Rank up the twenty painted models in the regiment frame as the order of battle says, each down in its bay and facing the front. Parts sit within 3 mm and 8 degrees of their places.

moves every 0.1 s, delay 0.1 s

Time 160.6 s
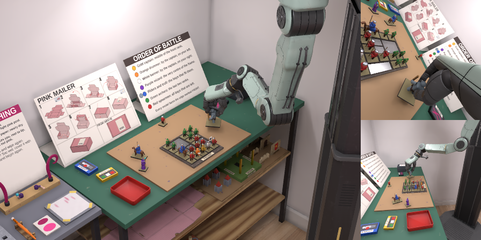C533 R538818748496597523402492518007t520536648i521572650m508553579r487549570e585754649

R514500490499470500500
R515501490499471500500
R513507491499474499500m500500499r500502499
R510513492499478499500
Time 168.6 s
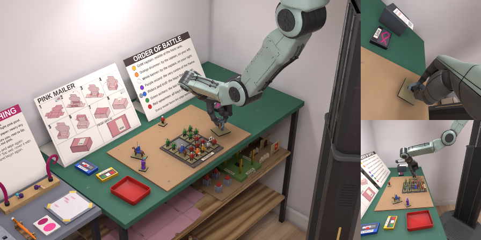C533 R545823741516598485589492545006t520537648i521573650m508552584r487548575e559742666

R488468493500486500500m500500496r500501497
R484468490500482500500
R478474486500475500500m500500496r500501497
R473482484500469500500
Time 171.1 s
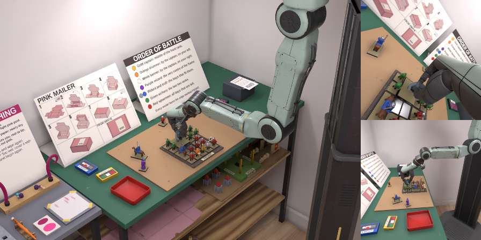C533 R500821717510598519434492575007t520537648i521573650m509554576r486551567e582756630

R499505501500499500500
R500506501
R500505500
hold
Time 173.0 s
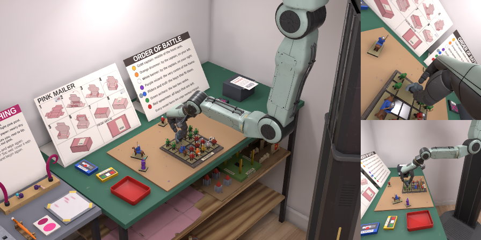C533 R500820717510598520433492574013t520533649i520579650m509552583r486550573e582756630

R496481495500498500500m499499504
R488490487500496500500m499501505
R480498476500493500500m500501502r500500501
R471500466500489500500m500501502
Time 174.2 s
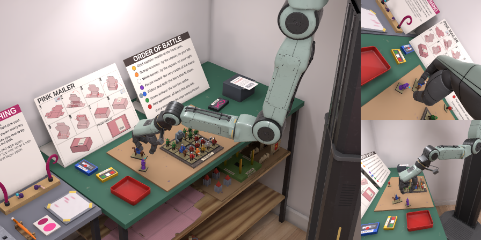C533 R466817679502597523409493541013t520533649i520579650m508552589r486549579e576756629

R495510495499498501500
hold
hold
R500500500500500500500
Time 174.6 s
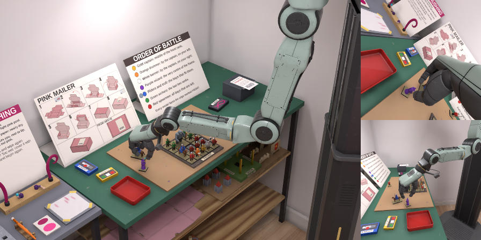C533 R464820677501598522408492539013t520533649i520579650m508552589r486549579e574756629

hold
hold
R500505500i501498500
R501511500t500505499i501494499
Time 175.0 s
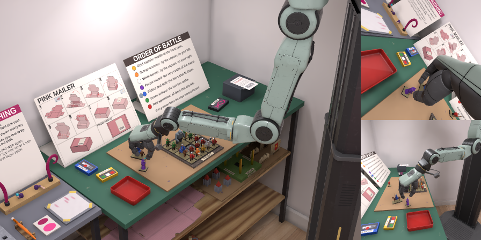C533 R464820677501598522408492538013t520533649i520579650m508552589r486549579e574756629

R500515500t499502500i500497500
R500515500t500503499i500497499
R500512500t500500501i500501500
R500508500i500501500
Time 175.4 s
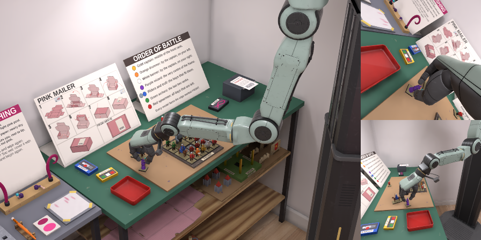C533 R464827676501598522408493539008t520536648i521575650m508552589r486549579e573755629

R500504500
hold
Rt500500499
hold
Rt500504500i500499500
Ri500496500
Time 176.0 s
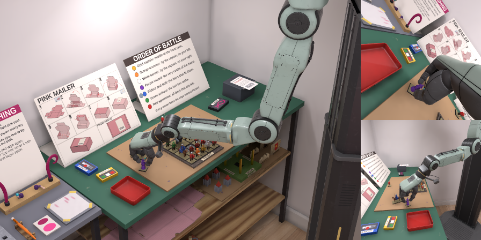C533 R464828676501598522408492539009t520536649i521576650m508552589r486549579e573755629

Rt500504500i500495500
Rt500505500i500495500
Rt500505500i501495500
Rt500501500i500499500
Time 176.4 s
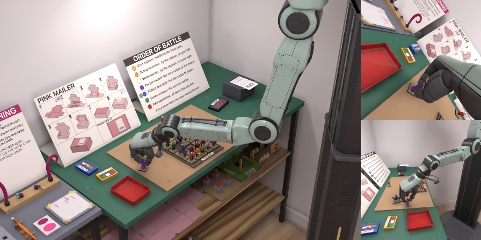C533 R464828676501598522408492539002t520541649i521572650m508552589r486549579e573755629

Rt500503498i501496498
Rt500507497i501492497m500500497r500500497
R500499500t501510497i502490497m500500496
R501492501500501500500t501510497r500500496
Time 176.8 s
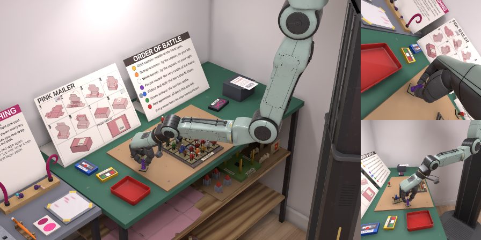C533 R464828676501598522408492539001t520541648i522570650m508552589r486549579e573755629

R503482502500504500500m500500496r500500497
R509469507500512500500i501491497m500500496r500500497
R516460512500520500500m500500496r500501497
R522460517500528500500m500500496r500501497
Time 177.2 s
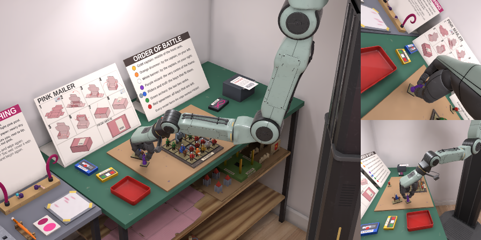C533 R466820678503598522412492546000t520542648i522570650m508553583r486549574e574756629

R526466520500533499500
R527479522500535499500m500500496r500501497
R527491523500536499500
R527498523501536498500m500501497r500501497
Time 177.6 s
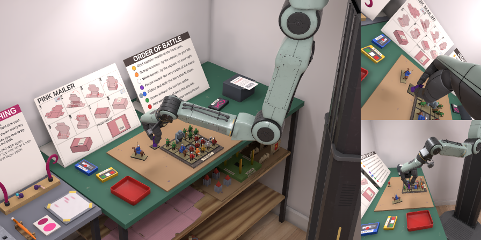C533 R477806686511598517442492581000t519542648i522570650m508553579r486550571e574756628

R527499523501536498500
R528500522500536499500
R528501523500536499500
R528504523500536498500
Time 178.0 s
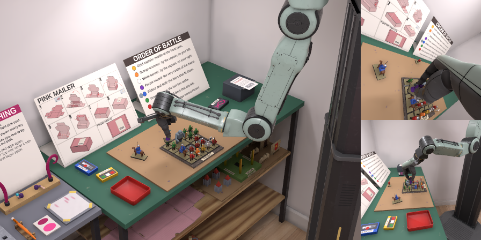C533 R490806695519598509493493599000t519542648i522570650m508554576r486551568e567754632

R528507523500535498500
R529517523500535499500
R529527523500535499500
R525532520500531499500
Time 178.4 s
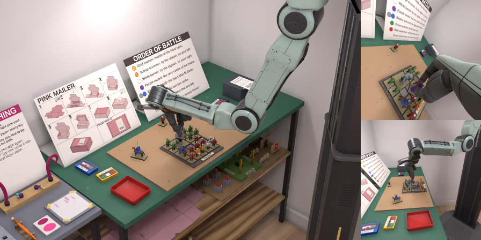C533 R502810704521598497545493589000t519542648i522570650m508554576r486551568e558751639

R520532516500524499500
R513524509500515499500
R506514503501507500500t502509497r500501499
R501506501
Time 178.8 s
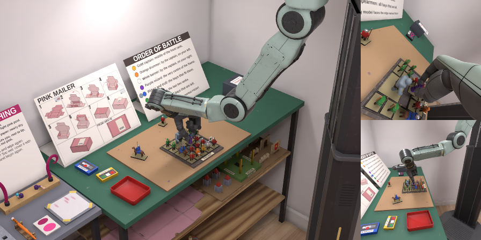C533 R511823711520597489574493567000t519542648i522570650m508554576r486551568e550746649

R500501500
hold
hold
R500503500
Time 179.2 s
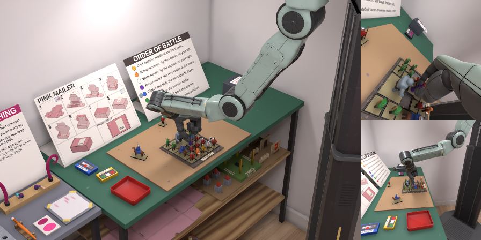C533 R512824711519598490575492566001t520542648i522570650m508554576r486552567e550745649

R500505500
R500506500
R500506500
hold
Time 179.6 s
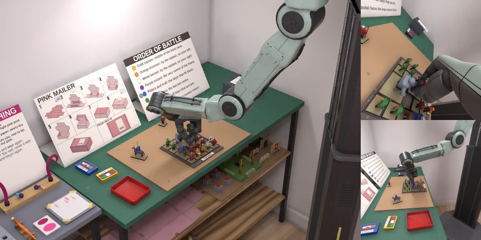C533 R512826711519598490575492566001t520542648i522570650m508554576r486552567e549745650

R500501500
hold
hold
R500500500499499500500t502507498i501494498
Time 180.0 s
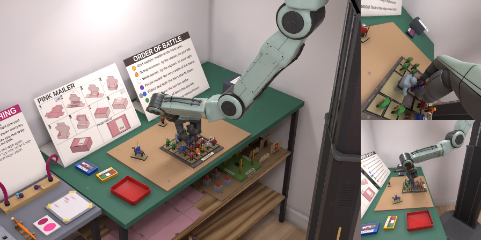C533 R512827711519598490575492566001t520542648i522569650m508554576r486552567e549745650

Rt500502499i500498499
R500500500500499500500t500499500i500501500
hold
Ri500501500
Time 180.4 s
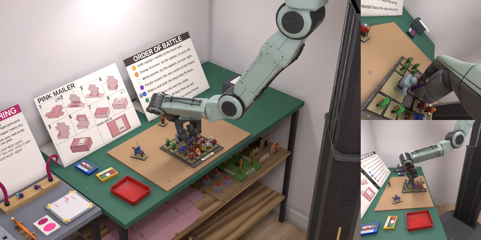C533 R512827711519598489574493567003t520540648i522571650m508554576r486552567e549745650

Rt500499500
R500499500i500501500
R500492500t500497500i499503500
R499482501500498500500
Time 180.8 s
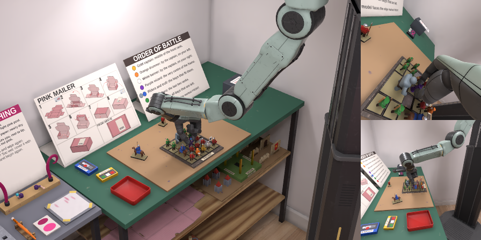C533 R512827711519598489574493567004t520539648i522572650m508554576r486552567e549745649

R496471506500493500500i499503500m500499503r500498504
R492466511500486500500i500502500m500500505r500497507
R486473518500478500500t500499500i500502500m500497507r500498509
R482485524500472500500m500499508r500499507
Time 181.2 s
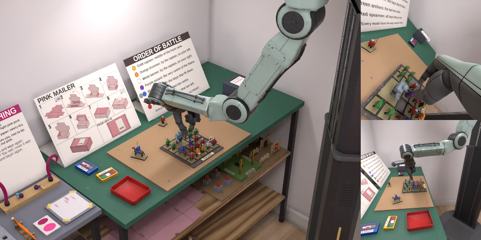C533 R509814715520598492563493578008t520537648i521575650m508553580r486549572e553747647

R481494527500469499500m500501505r500499505
R481499527501468500500m500502504
R481500527501468501500m500500503r500500502
R481500526501468501500m500500503
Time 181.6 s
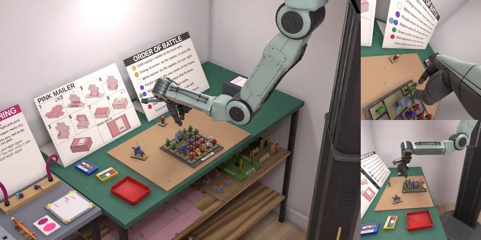C533 R501812727522597502521493598009t520536648i521576650m508553587r486548579e556748646

R481500526501468501500m500500502
R482501527500468501500
R482500527500469501500
R483500525501471501500
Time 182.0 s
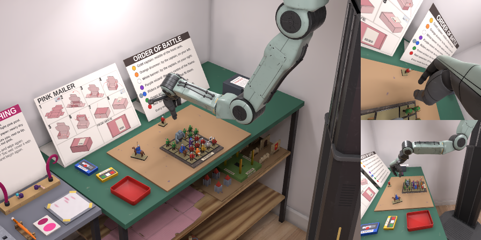C533 R493812739519597512473494596009t520536648i521576650m508552589r486549579e559749649

R485501523501473502500
R486502521500475502500
R486503521500476501500
R487510520500477501500
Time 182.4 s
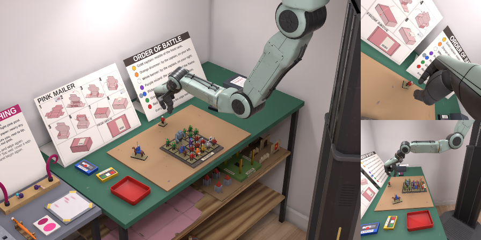C533 R486812749513597518438493578009t520536648i521576650m508552589r486549579e560747655

R488517518500480502500
R493516512500487502500
R498512506500494501500
R500507501
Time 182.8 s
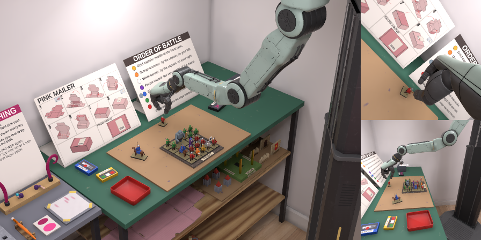C533 R482818756507598521421493561009t520536648i521576650m508553589r486549579e557743664

R500502500
hold
hold
R500506500
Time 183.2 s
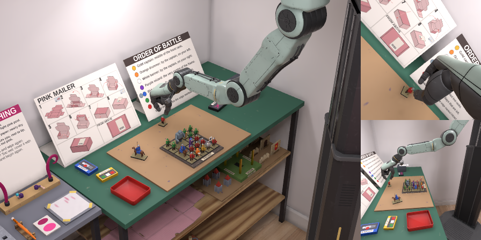C533 R481819756507598521420493560009t520536648i521576650m508553589r486549579e557742665

R499513500
R499516500
R500516500
R500514499
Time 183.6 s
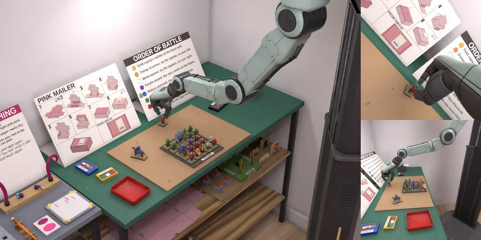C533 R481825756507598521420493560009t520536648i521576650m508553589r486549579e555741667

R500509500
R500505500
hold
hold
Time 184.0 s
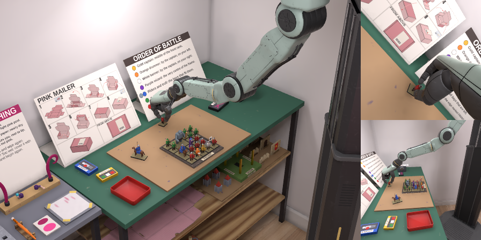C533 R481828756507598521420493560009t520536648i521576650m508553589r486549579e554739668

hold
Rt500502500i500498500
Rt500503500i500496500
hold
Rt499503500i500496500
Rt499503500i500496500
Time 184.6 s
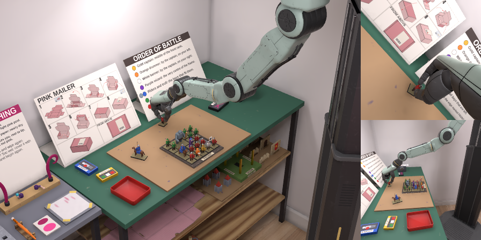C533 R481828756507598521420493560005t520539648i521573650m508553589r486549579e554739668

Ri501496500
Rt500499500i500499500
Rt501503499i501497499
Rt501507498i501493498m500500497r500500497
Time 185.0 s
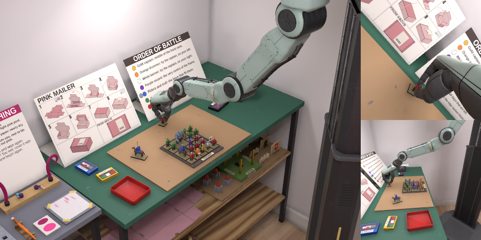C533 R481828756507598521420493560002t519540649i522571650m508553589r486549579e554739668

Rt501510497i501491497m500500496
R501495499r500500496
R501488498500502500500i501491497m500500496r500500497
R502480495500505500500m500500496r500500497
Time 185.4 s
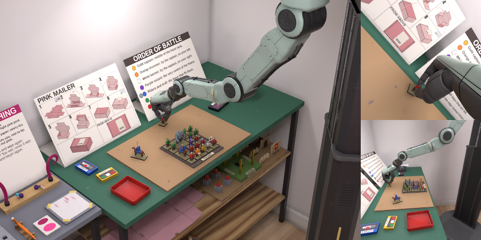C533 R481828756507598521420493560000t519541648i522569650m508553586r486549576e554740668

R503474491500510500500m500500496r500501497
R505471487500513500500m500500496r500501497
R507469484500516500500
R510469479500521499500m500500497r500501497
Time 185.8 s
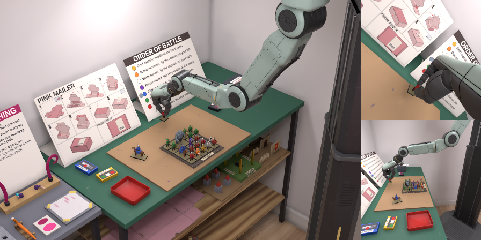C533 R483817752509598520429492570000t519541648i522569650m508553581r486549572e558745660

R512470476500525499500m500500497r500501497
R512477473500528499500
R513487472500530499500m500501498r500501498
R514495470500531499500
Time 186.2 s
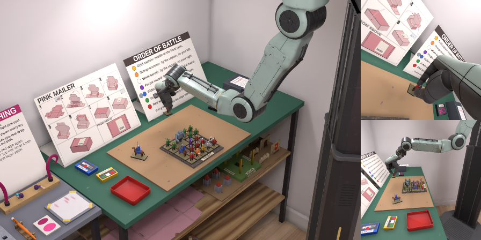C533 R488805742515598515458492591000t519541648i522569650m508553577r486551569e560749650

R514498470500532499500
R515500469500532499500
R515501469499532499500
R515501469499532498500
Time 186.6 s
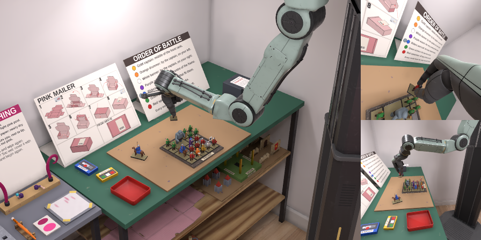C533 R495803728520598507505492600001t519541648i522569650m508554576r486551568e558749645

R514500470499532498500
R515504470499532499500
R515510470499532499500
R513521475499527499500
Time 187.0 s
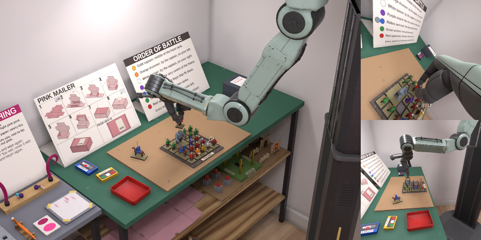C533 R501804714520598497551492586001t519541648i522569650m508554576r486551568e552748645

R509531481499520499500
R505535489498512499500
R502534496
R501527499
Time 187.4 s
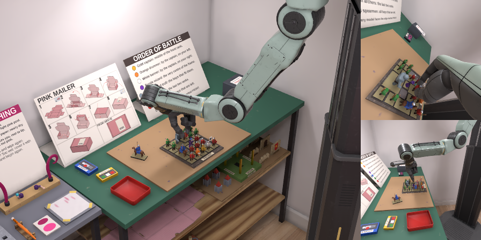C533 R506816705519598490575492566001t519541648i522569650m508554576r486551568e548745647

R500517499
R500508500
hold
hold
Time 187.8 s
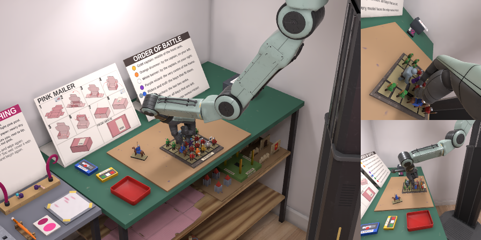C533 R506825705520597489575493566001t519541648i522569650m508554576r486551568e546744648

hold
hold
R500503500
R500505500
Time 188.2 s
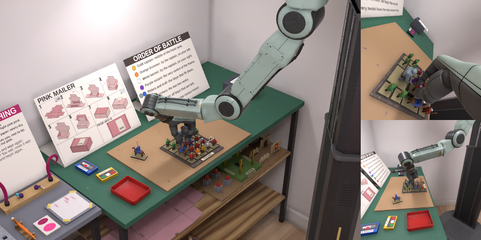C533 R506825705519597489575493566001t519541648i522569650m508554576r486551568e546744648

R499506501
R499506501
hold
hold
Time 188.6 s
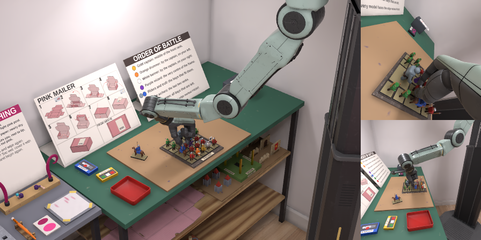C533 R505827705519597489575493566001t519541648i522569650m508554576r486551568e544743649

R501501499
hold
hold
Rt501507499i501494498
R500500500500499500500t500502499i500498499
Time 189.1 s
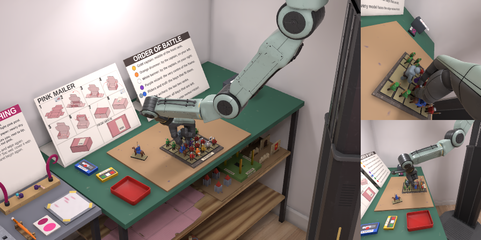C533 R506827705519598489575493566001t519542648i522569650m508554576r486551568e545743649

Rt500499500i500501500
hold
Rt500499500i500501500
hold
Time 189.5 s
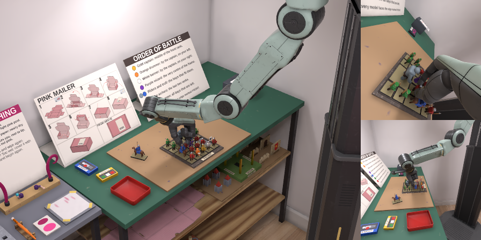C533 R505827705519598489574493566003t519540648i521570650m508554576r486551568e545743648

R500499500t500499500i500501500
R500492500t500497500i499503500
R500483500t500496500i499503500
R498474499t500497500i499504500m500500502r500499502
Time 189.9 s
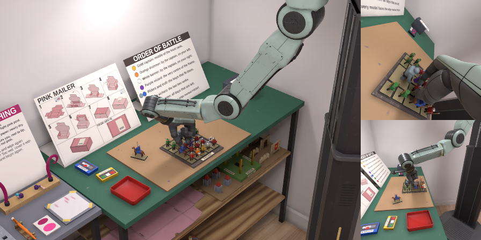C533 R506826705519597489574493566005t519539648i521572650m508554576r486551568e545744648

R494470498501499501500t500499500m500498505r500499506
R482478495504495504500m500497507r501497508
R468489491506492507500t500500501i500501500m500499508r501498508
R455496487508489509500r500499506
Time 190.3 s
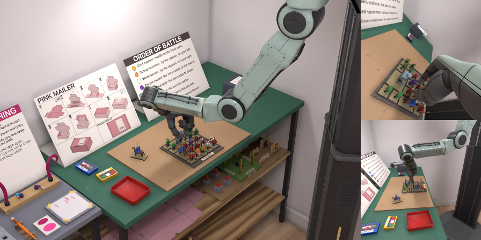C533 R502815704516598493572493569008t519536648i521576650m508552581r486550573e548745645

R446499486509487511500m499501505
R444501485509487513500
R446500486508487514500m500500503r500500501
R453500488506488513500
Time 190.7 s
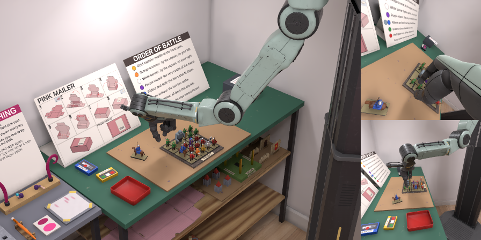C533 R479814699501600507560494580009t519536649i521576650m508552588r486549579e543744640

R462501490504490511500
R477503494503494507500
R490505498
R497504500500499502500
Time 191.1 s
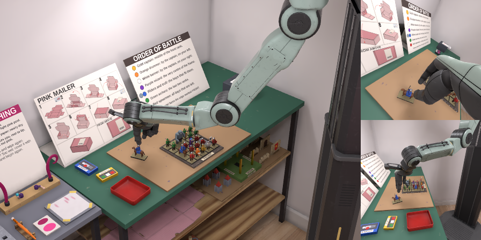C533 R462815696485598514549495587009t519536649i521576650m508552589r486548580e540743637

hold
hold
hold
R499507500
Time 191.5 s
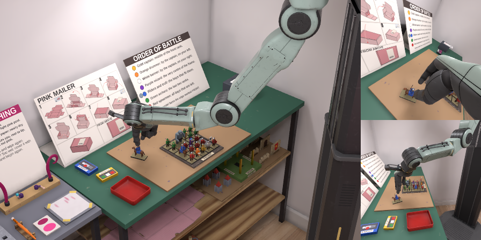C533 R461816696484598514548496588009t519536649i521576650m508552589r486548580e540743637

R497515501
R497519502
R497519502
R497515501
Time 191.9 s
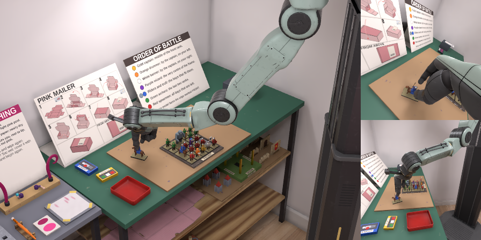C533 R460821696484598514548496588009t519536649i521576650m508552589r486548580e537741638

R498511501
hold
R500501500
hold
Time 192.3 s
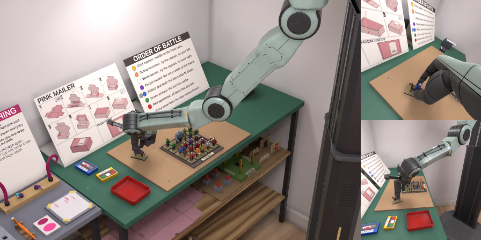C533 R459826697484598514548496588009t519536649i521576650m508552589r486548580e534739639

hold
Rt501503500i500499500
Rt500506500i500496500
hold
Rt500505500i500496500
Rt500505500i500495500
